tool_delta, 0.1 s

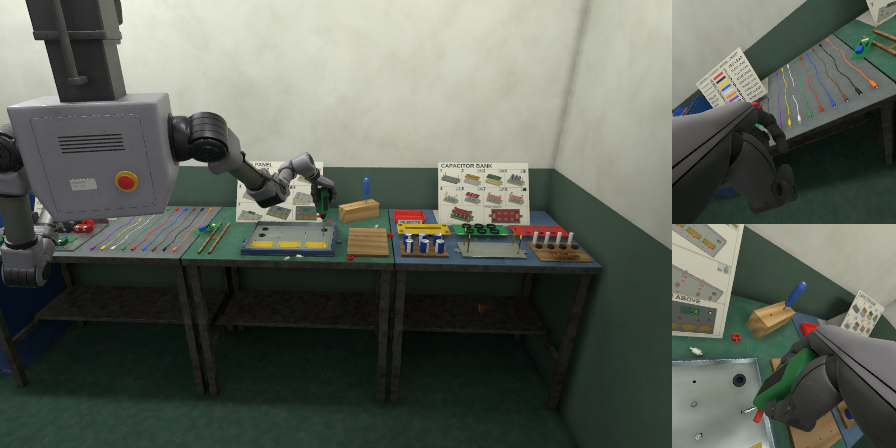R -68 636 1685, 0 100 0, 70 0 71, 35, tips 16 20 124, 23 71 126, 5 71 125, -13 69 121, -32 65 109. L -929 592 1362, 0 100 0, 20 0 -98, 6, tips 16 -31 108, 22 -61 109, 5 -43 74, -11 -40 66, -27 -38 60. Base. Camera 1599, 0 40 92, 100 1 0

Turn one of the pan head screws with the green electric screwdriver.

R500498501500500484485t505545481i498474491m500485495r500494498l500500500 L500500500500500500499t500499500i500501500m500500500r500500500l500500499 B500500500
